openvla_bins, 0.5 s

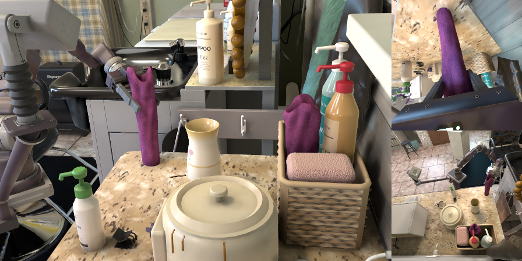R -149 -80 1264, 61 69 -39, 74 -31 60, 62. Camera 645, -5 -91 -41

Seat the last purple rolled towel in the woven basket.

128 128 128 128 128 128 101
